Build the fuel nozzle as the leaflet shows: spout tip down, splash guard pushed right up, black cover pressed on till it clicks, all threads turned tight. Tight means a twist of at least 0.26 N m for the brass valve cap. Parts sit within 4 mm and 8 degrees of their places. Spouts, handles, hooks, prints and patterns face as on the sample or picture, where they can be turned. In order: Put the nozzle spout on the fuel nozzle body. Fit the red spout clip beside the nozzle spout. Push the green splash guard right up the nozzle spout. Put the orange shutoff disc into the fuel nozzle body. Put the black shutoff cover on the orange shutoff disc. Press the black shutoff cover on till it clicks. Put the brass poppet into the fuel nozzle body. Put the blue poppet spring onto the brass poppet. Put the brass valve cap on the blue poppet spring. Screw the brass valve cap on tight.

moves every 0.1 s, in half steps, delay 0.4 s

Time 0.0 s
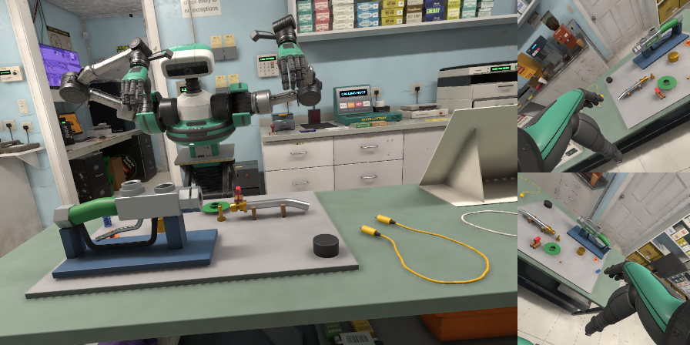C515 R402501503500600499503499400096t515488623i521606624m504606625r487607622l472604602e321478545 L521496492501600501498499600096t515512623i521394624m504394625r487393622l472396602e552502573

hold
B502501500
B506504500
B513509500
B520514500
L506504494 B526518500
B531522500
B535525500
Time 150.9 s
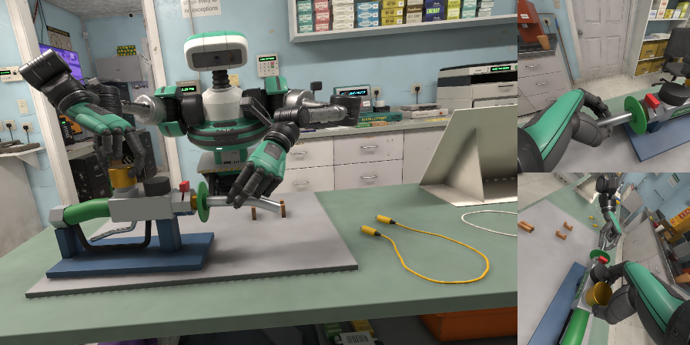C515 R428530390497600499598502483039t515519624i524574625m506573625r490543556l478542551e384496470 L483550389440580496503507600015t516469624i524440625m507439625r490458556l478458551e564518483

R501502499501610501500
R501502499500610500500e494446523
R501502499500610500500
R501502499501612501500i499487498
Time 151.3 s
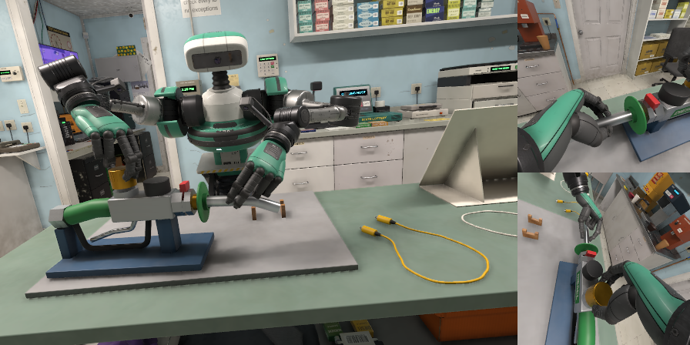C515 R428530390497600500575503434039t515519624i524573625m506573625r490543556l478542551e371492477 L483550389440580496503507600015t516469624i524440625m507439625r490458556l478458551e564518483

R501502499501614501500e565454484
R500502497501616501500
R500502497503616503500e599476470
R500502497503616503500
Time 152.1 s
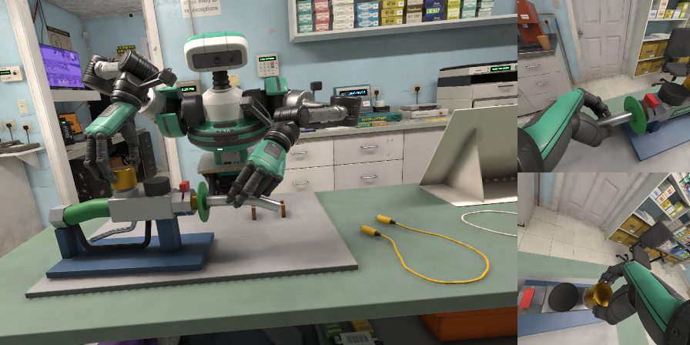C515 R428530390501600502434502425039t514518624i525572625m506573625r490543556l478542551e390476475 L483549390440580496503507600015t516468624i524440625m507439625r490458556l478458551e564518483

R499502499503556500500
R499502501501528499500
hold
hold
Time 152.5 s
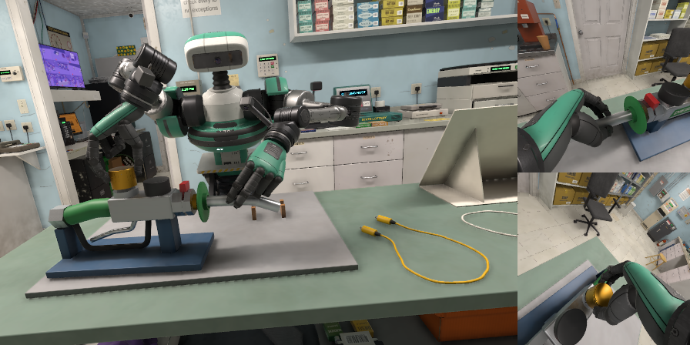C515 R428530390502600501401502483039t512518624i524572625m506572625r490543556l478542551e412485469 L483550390440580496503507600015t516469624i524440625m507439625r490458556l478458551e564518483

R499500499t507529492i498489498
R500500497503496500500t503514497i499495499m500494498
R499498496501488499500t499500500i501500500m500500501
R499496496501464499500t500499500i501501500m500501500
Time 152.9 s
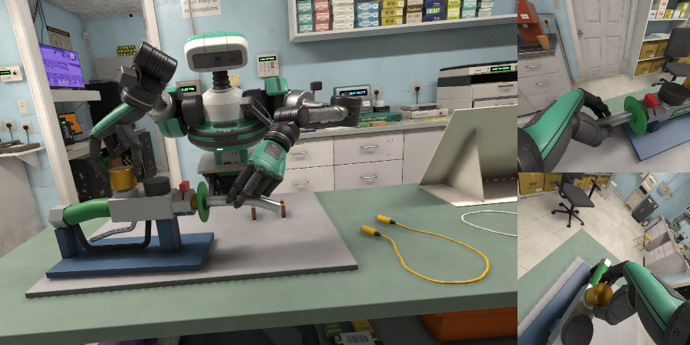C515 R428530390502600501400502495039t514518624i524572625m505572625r490543556l478542551e417488468 L483550390440580496503507600015t516469624i524440625m507439625r490458556l478458551e564518483

R500498497500436497500t500499500i500502500m500502500e414444518
R501498501503410497500t501500500i500503500m500502499e389450525
R503498506503396497500t500499500i500504500m500504500
R503496503500390497500t500498500i500505500m501505500r500499502l500499501
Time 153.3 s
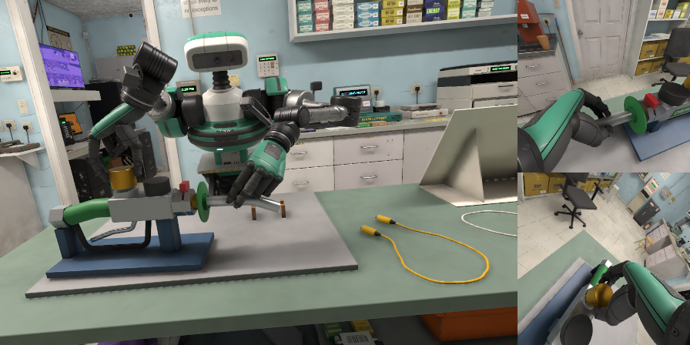C515 R428530389501600501401501485043t513515624i524572625m505573626r490543556l478542551e414486469 L483550389440580496503507600015t516469624i524440625m507439625r490458556l478458551e564518483

R503496503500388497500t501499500r500498506l501497503
R503496503500386497500t501501500r500499504l501499504
R503498503500386497500r501497504l501499503e415522528
R503498503500386497500t500502500r501498504l500500502
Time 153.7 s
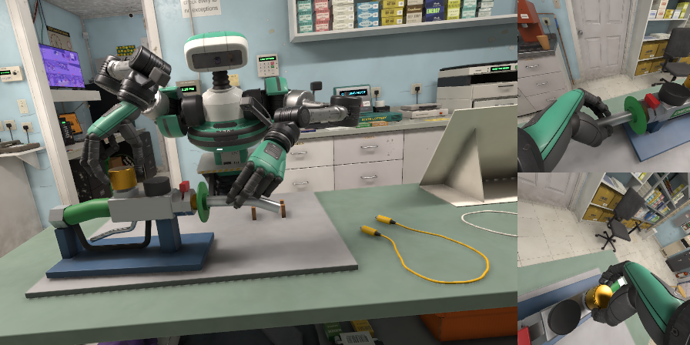C515 R428530389500600503432502426050t514512624i524577625m505577625r490543556l478542551e391478474 L483550389440580496503507600015t516468624i524440625m507438625r490458556l478458551e564518483

R503496503499388499500l501499505
R501498501499390499500r500500502
R500498500499390499500r499500502
R499498499500390497500l500500501
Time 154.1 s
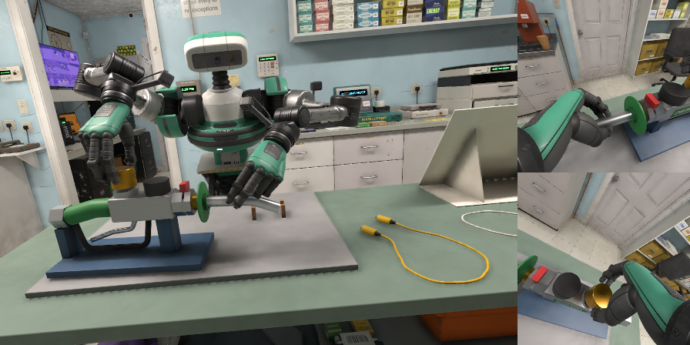C515 R428530389498600503504503400051t515513624i524579625m506579625r491539562l478540555e374482479 L483550389440580496503507600015t516469624i524440625m507439625r490458556l478458551e564518483

R499498501500390497500r500501501e541538465
R500498503500400497500r500501501
R501498501500414497500
R500500500499446499500
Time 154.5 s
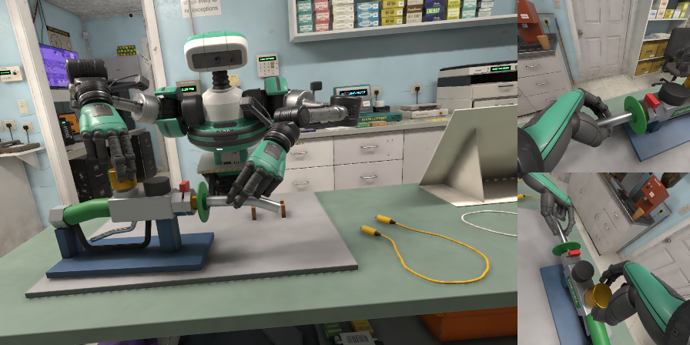C515 R428530390496600500572503431050t515514624i524579625m506579625r490539565l479539559e371493477 L483550389440580496503507600015t516469624i524440625m507439625r490458556l478458551e564518483

R500500500500478500500
R499498501
R499498501500500500500
hold
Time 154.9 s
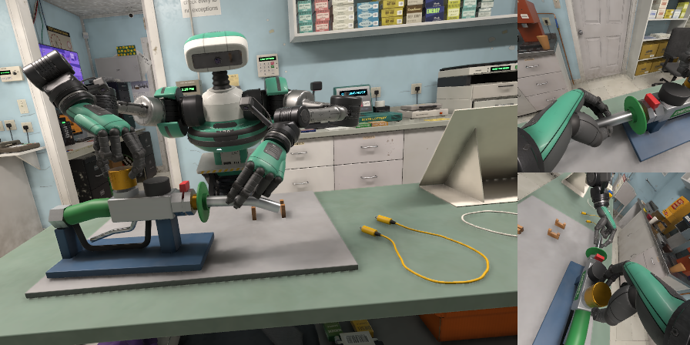C515 R429530390498600499598502482050t515514624i524579625m506579625r490540566l479539559e384497470 L483550389440580496503507600015t516469624i524440625m507439625r490458556l478458551e564518483

R500500500
hold
hold
hold
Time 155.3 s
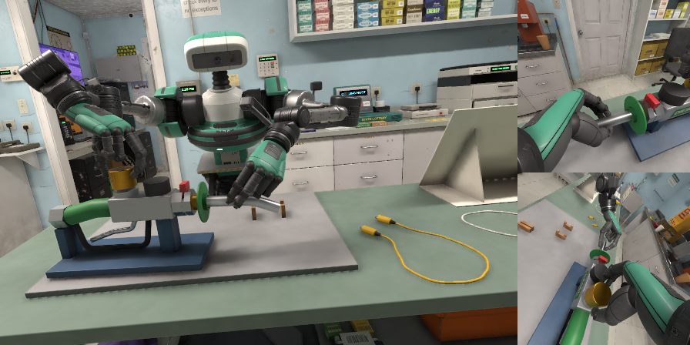C515 R428529390498600498599502484050t515514624i524579625m506579625r490540566l479539559e385497470 L483550389440580496503507600015t516469624i524440625m507439625r490458556l478458551e564518483

R500498503
hold
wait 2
R501502501500504500500t500502500i500498500m500498500
R501504501500508500500t500505500i500495500m500495500
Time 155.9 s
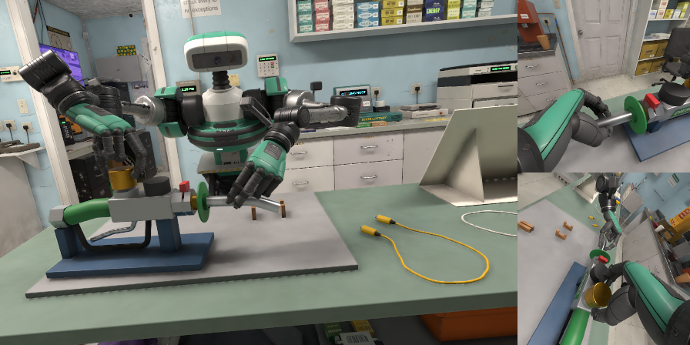C515 R429529390497600498599502484050t515514624i524579625m506579625r490540566l479539559e384497470 L483550389440580496503507600015t516469624i524440625m507439625r490458556l478458551e564518483

R500504503500518500500t500505500
R499500501500530500500t501500500i500495500m500495500
R500498500500548500500t500499500i500495500m500495500e452486525
R500498500500566500500t501505500i499499500m500498500
R500500500501586501500t501518497i499495499m500495498r500500498l500500498
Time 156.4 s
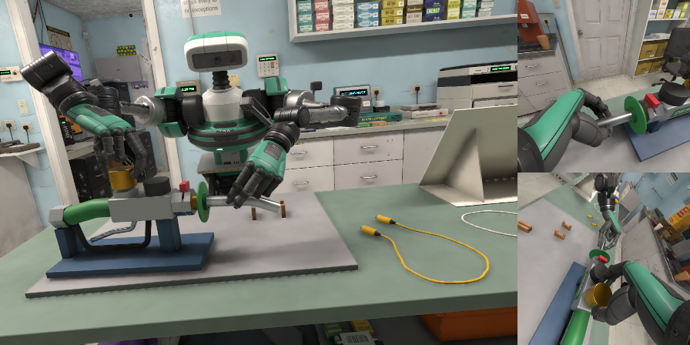C515 R429530390497600499598502480045t515516625i524576625m506576625r490540566l479539559e382497471 L483550389440580496503507600015t516469624i524440625m507439625r490458556l478458551e564518483

R499500499501600501500t502528494i498490498m500491497r500500497e463458534
R500500500500606500500t503530492i498487497m500488496r500500497l501500497
R501500499500608500500t504530492i498485497m500486496r500500497
R501500499500608500500r500500497l501501498
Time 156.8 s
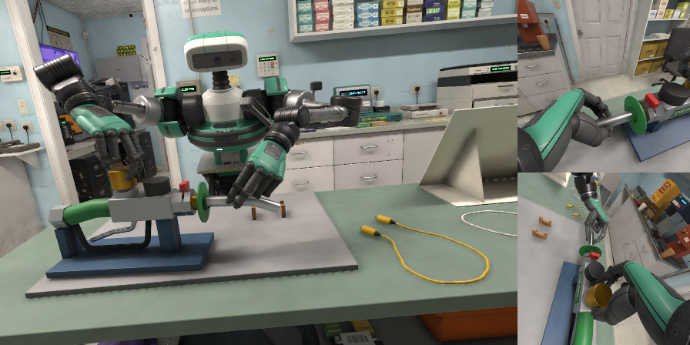C515 R429530390497600500584503445043t514516625i524574625m506574626r490540566l479539559e372494477 L483550389440580496503507600015t516469624i524440625m507439625r490458556l478458551e564518483

R501500499501608501500r500500497l501500498e552450491
R501500499501610501500r500500497l500500498
R501500499501610501500
R499500499501610501500r500501497l500500498e592488468
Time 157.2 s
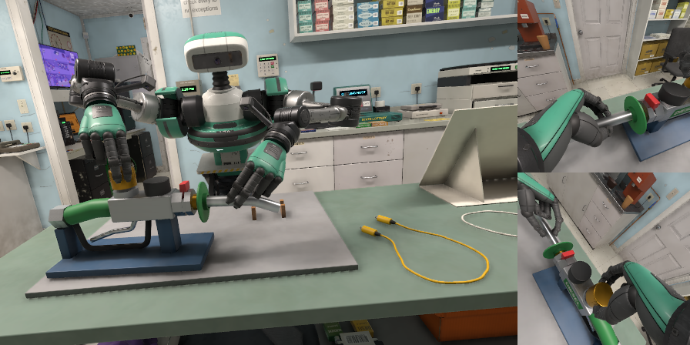C515 R428530390498600502526503403040t514518624i524573625m506573625r490540562l479539556e372484480 L483550389440580496503507600015t516469624i524440625m507439625r490458556l478458551e564518483

R499500499503608503500
R499500499503608503500
R499500499501606501500r499501499l500501499e619530467
R499500499501594501500
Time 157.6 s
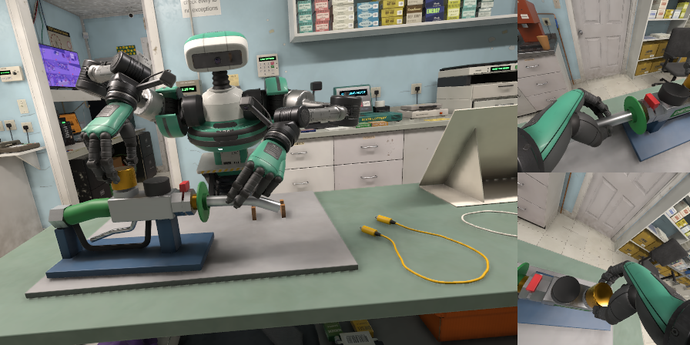C515 R428530390500600502453502412040t513518624i524573625m506573625r490540559l479540554e386478476 L483550389440580496503507600015t516469624i524440625m507439625r490458556l478458551e564518483

R500500500501580501500
R500500500503552500500t507531492r500502499l500501499
hold
hold
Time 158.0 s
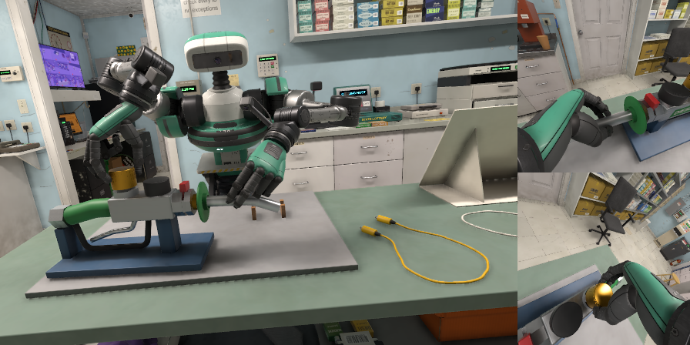C515 R428530390502600502406502466040t512517624i524572625m506572625r490541557l479540552e408483470 L483550389440580496503507600015t516469624i524440625m507439625r490458556l478458551e564518483

R499500501t508531491m499486495
hold
hold
R500498500501496499500t506527493i499489497m500489496
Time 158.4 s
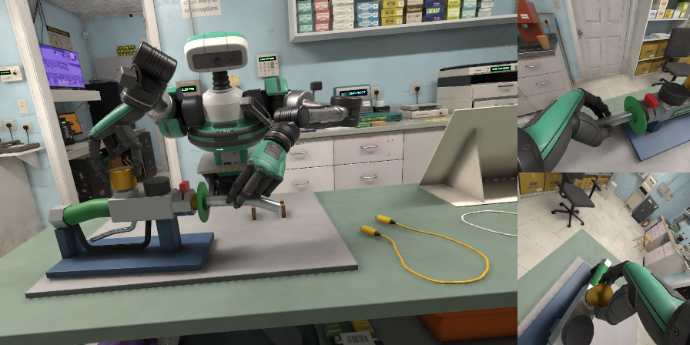C515 R428530390502600502400502495040t512517624i524572625m506573625r490543556l478541551e418489468 L483550389440580496503507600015t516469624i524440625m507439625r490458556l478458551e564518483

R500498500501488499500t502511499i500495499m500495499
R500498497500464497500t499500500i501500500m501500500
R500498497500436497500t499499500i500501500m500501500
R501498501501412499500t500499500i500502500m500502500e395444527
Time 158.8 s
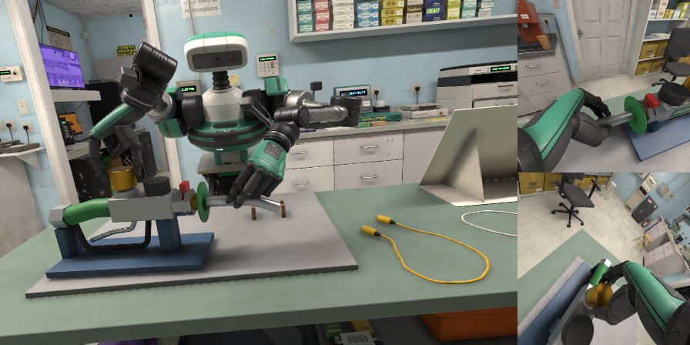C515 R428530390502600502400502495040t513517624i523572625m505573625r490543556l478541551e418489468 L483550389440580496503507600015t516469624i524440625m507439625r490458556l478458551e564518483

R503500503501396499500t500499500i499503500m500502500
R504500504503388497500t500497500i500505500m500505500
R503500503501386496500t501498500i500505500m500505500r500499502l501498503e391494534 Lt503469487m498518491r500499500
R503498503500386497500t501499500i500504500m501503500r500498506l501498505
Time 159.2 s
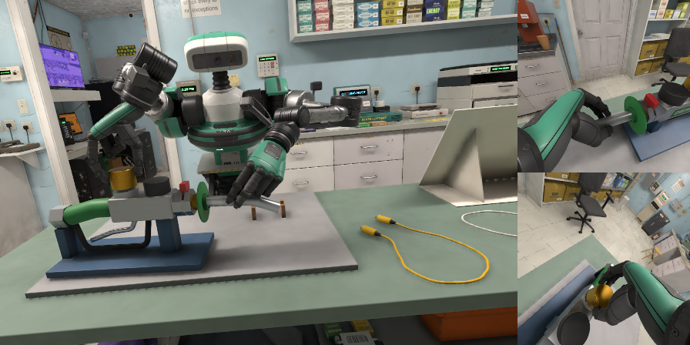C515 R428530389501600502406501465044t513514625i524573625m505574625r490543556l478541551e403481471 L483550389440580496503507600015t516469624i524440625m507439625r490458556l478458551e564518483

R503498503500386497500t501501500r500499504l500499504
R503498503500388497500t501502500r500497504l500500502
R501498501500388497500r500498504l500500502e445546512
R501498501499388499500
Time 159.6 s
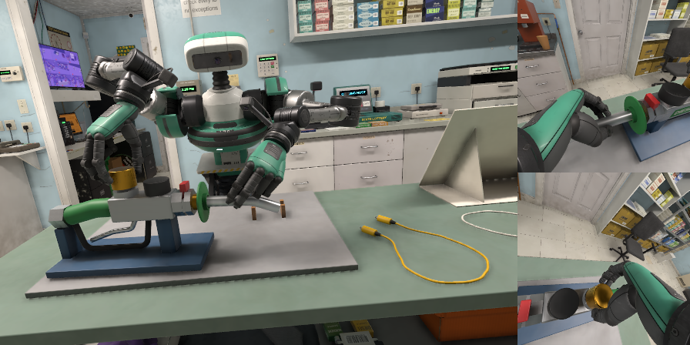C515 R428530389499600503457502410052t514512625i524578625m505579625r490542557l478540553e382478477 L483550389440580496503507600014t515469624i524440625m505439625r490457556l478458551e564518483

R500498500499390499500
R499500501500390497500r500501501l501500502
R499498501500390497500r500501501e540542464
R500500500500400497500r500501501
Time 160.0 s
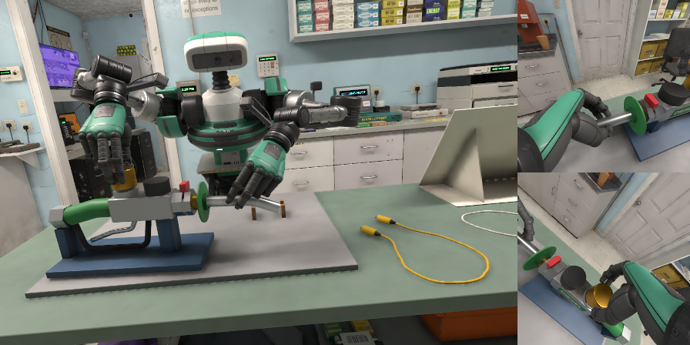C515 R429530390497600502532503405051t515513625i524580625m506579625r490539563l478539557e370487480 L483550389440580496503507600014t515469624i524440625m504439625r490457556l478458551e564518483

R503498500500416497500l500500501
R501502501500446497500r500500501
Lt502468486i497517493m502517491
hold
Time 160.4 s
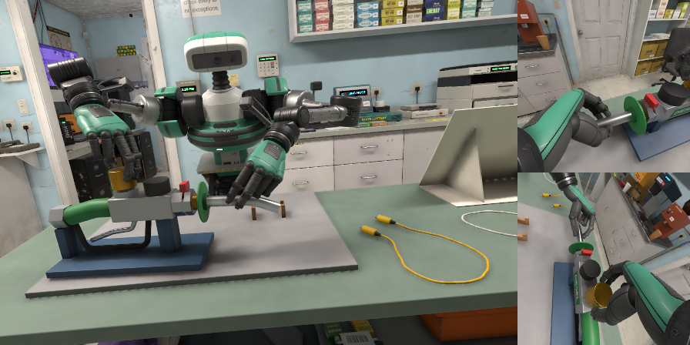C515 R428530390496600499589503454051t515514625i524580625m506579625r490540565l479539559e377495473 L483550389440580496503507600014t515469624i524440625m504439625r490457556l478458551e564518483

hold
R500500503500504503500t500502500i500498500m500497500
R500500503500508503500t500505500i500495500m500495500
R499500501500518500500t500505500m500495500 L499498501
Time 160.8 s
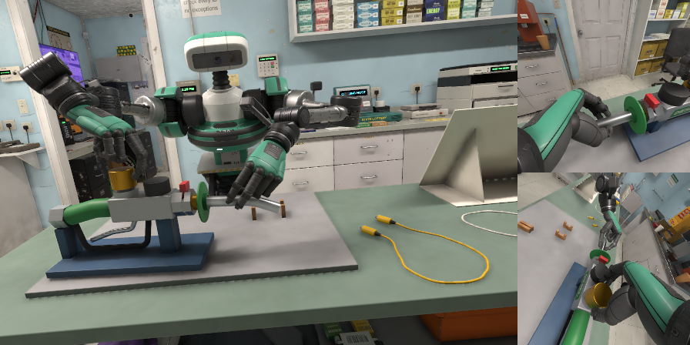C515 R429530390498600499599502484051t515514625i524580625m506579625r490540566l479539559e384497470 L483550389440580496503507600014t516469624i525440625m507439625r490457556l478458551e564518483

R499498501500530500500t500501500i500495500m500495500
R500498500500550500500t500499500i500495500m500495500e450484526
R500498500500568500500t501505499i500498500m500497499
R497498500500586500500t502518497i499495499m500493498r500500498l500500498
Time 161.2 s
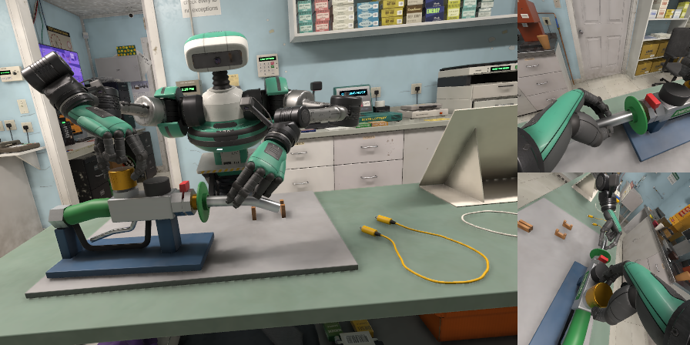C515 R429530390497600499598503480045t515516625i524576625m506576625r490540566l479539559e382497471 L483550389440580496503507600014t516469624i526440625m509439625r490457556l478458551e564518483

R497498500500598500500t503528494i499490498m499489496r500500497e463456534
R500498500500606500500t503529492i498487497m499486495r500500497l501500497
R501498499500608500500t503530492i498485497m499484495r500500497
R501498499500608500500r500500497l501501498
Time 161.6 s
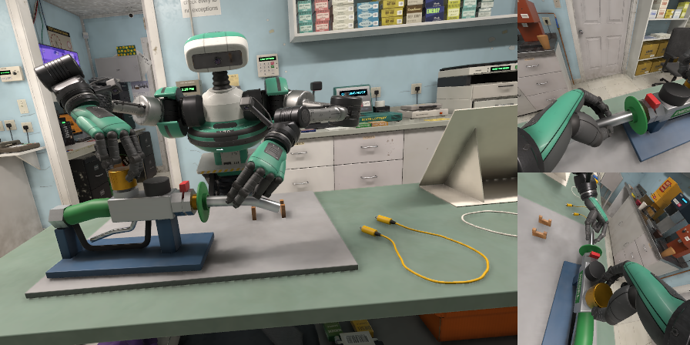C515 R429530390496600500583503445042t514516624i524573626m506574626r490540566l479539559e372493477 L483550389440580496503507600014t516469624i526441625m509439625r490457556l478458551e564518483

R500498497501608501500r500500497l501501498e551454492 Lt503467486m496516492
R499498499501610501500r500500497l500500498
R499498499501610501500r500500497l500500498e585468475
R499498499501610501500
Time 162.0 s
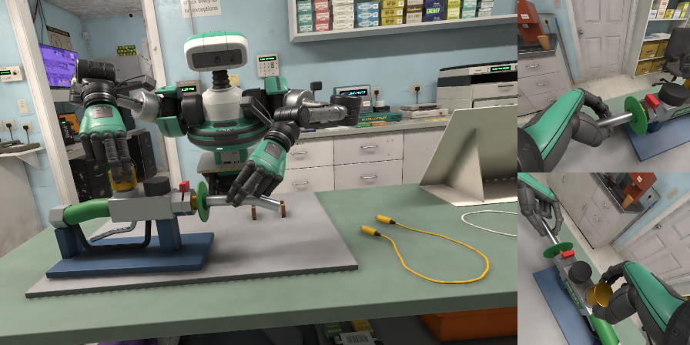C515 R428530390498600502526503403039t515519624i524573625m506573625r490540562l479539556e372483480 L483550389440580496503507600014t516469624i526441625m509439625r490457556l478458551e564517483

R499498499503610503500m500486495r500501498l500501498
R497498500503610503500
R497498500503606503500e619530470
R497498500501592501500t503531491r499501499l500501499
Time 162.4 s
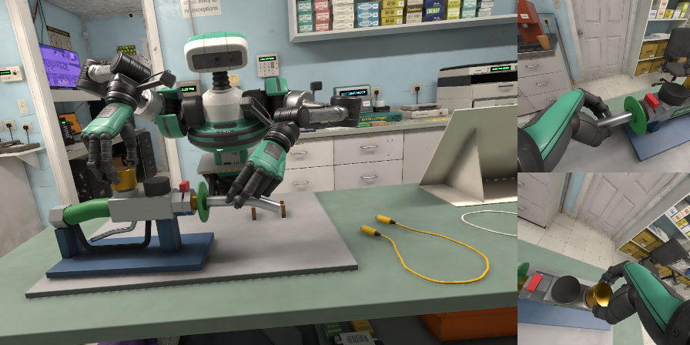C515 R428530390500600503453503412039t515518625i524572626m505572625r490540559l479540553e387477476 L483549389440580496503507600014t515469624i525441625m505439625r490457556l478458551e564518483

R499498499501576501500
R499498501501552501500
Ri499488497r500502499
R499498501501506499500
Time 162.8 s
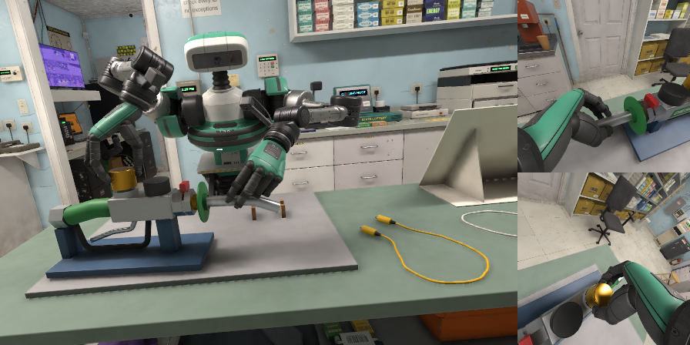C515 R428530390502600503406502466039t514518625i523572625m505572625r490541557l478541552e408482470 L483549389440580496503507600014t515469624i525441625m505439625r490457556l478458551e564518483

hold
Rt506528493i498489497m500487496
R500498500501498499500t503513498i499495499m500494498
R501496501501492499500t499500500i500501500m500501500
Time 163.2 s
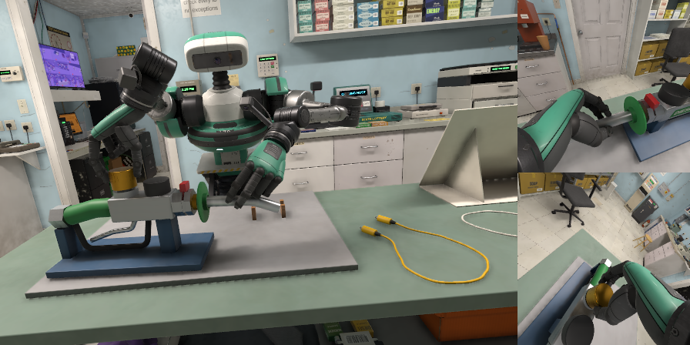C515 R428530390502600502400502495039t512518624i524571625m505572625r490542556l478542551e418489468 L483550389440580496503507600014t515469624i525441625m505439625r490457556l478458551e564518483

R500496500501472499500t500499500
R500498500501446499500t500499500i500502500m500501500
R501500501500418497500t500499500i500502500m500502500e397442523
R503500503500400497500t499498500i500504500m500504500
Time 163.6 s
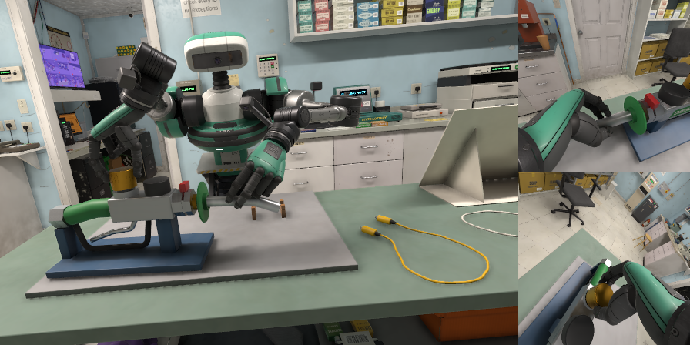C515 R428530390502600502400502494040t512517624i523572625m505573625r490543556l478542551e418488468 L483550389440580496503507600014t515469624i525441625m505439625r490457556l478458551e564518483

R501500504500390497500t501497500i500506500m500505500r500498503l501498502
R504500504500388497500t502499500m501504500r500497504l500499503
R503500503500386497500t502501500r500500505l500498506e399504532
R504500501501386499500t502502500r500500503
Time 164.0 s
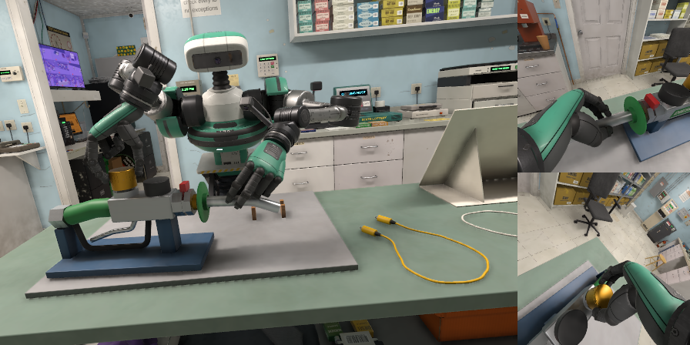C515 R428530389501600503412502453046t512514625i524574625m505575626r490543556l478542551e399478472 L483550389440580496503507600014t515469624i525441625m505439625r490457556l478458551e564518483

R504498501500388497500r500500502l500500503
R501500501500388497500r500500502l501500502e439546512
R499500501500390497500r500500502
R499500501499390499500r500500502
